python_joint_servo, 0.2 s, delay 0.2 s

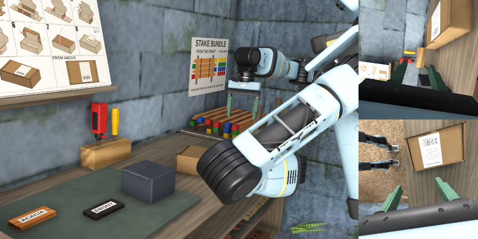R joints 101 28 -75 103 88 -97 -32, 456 -81 206, -4 10 -99, 96 28 -1, 80. L joints 64 52 -108 141 -55 -85 2, 369 150 133, 97 -22 -12, -9 11 -99, 50. Torso joints 457. Base. Camera -93 1075 466, 56 -79 -23, -81 -59 6
right.servo_j([1.764, 0.488, -1.312, 1.805, 1.538, -1.693, -0.555])
right.gripper.move(0.080)
left.servo_j([1.113, 0.908, -1.878, 2.458, -0.959, -1.475, 0.033])
left.gripper.move(0.050)
torso.move(0.457)
base.move(0.000, 0.000, 0.000)

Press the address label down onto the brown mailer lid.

finish()
